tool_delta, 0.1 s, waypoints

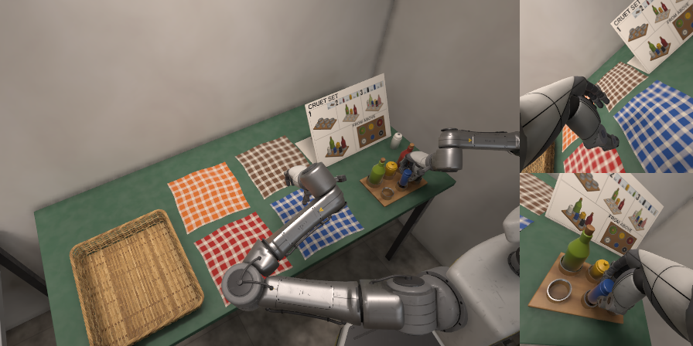R 570 1066 843, -1 100 0, -26 0 97, 25, tips 15 31 134, 25 73 135, 6 72 135, -11 68 132. L 125 943 680, 0 100 0, 34 0 -94, 69, tips 12 -8 134, 25 -93 136, 6 -93 135, -11 -95 132. Base. Camera 1165, -1 78 63, 100 1 0

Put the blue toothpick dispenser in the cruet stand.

R499500509498501500486t499514496i499490498m500497499 L500500500500500501501t500500500i500500500m500500500r500500500 B500500500
